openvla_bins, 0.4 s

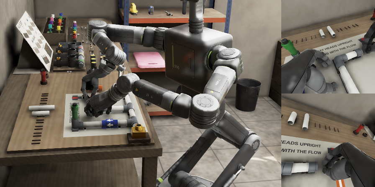R -229 16 1719, -9 98 19, -95 -14 27, 3, tips 15 38 125, 24 56 125, 6 56 125, -10 40 66, -21 39 60. L -170 77 1577, -10 64 77, 99 -4 16, 52, tips 15 -13 124, 24 -79 125, 7 -80 126, -10 -40 66, -22 -39 59. Base. Camera 1571, 2 -92 -38

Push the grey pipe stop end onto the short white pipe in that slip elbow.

129 130 123 128 128 128 9 128 128 128 128 128 128 128 128 128 128 128 128 128 128 128 128 128 128 128 128 128 137 128 128 128 128 128 128 128 128 128 128 128 128 128 128 128 128 128 128
